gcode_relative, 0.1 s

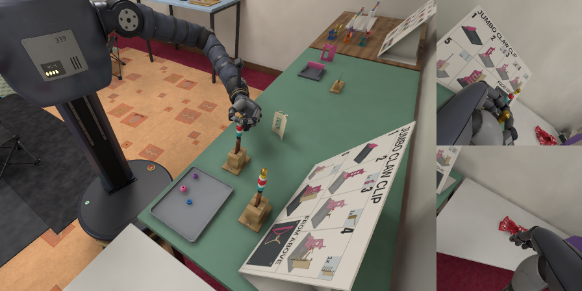R 477 -295 384, 0 0 -100, 100 0 0, 96, tips 15 -12 123, 21 106 124, 4 106 125, -13 107 122, -28 104 102. L 554 293 185, 33 -94 1, -94 -33 -1, 0, tips 18 -40 106, 20 -49 107, 6 -45 62, -10 -43 56, -22 -41 51. Base. Camera 903 -50 584, -56 44 -70, 63 78 -1

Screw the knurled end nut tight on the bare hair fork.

T2 G91 G1 X-0.6 Y-0.2 Z0.0 A0.1 B0.2 C-3.8 S0.0
T2 M100 (thumb) -0.5 1.7 2.2
T2 M100 (index) -0.6 -1.3 2.3
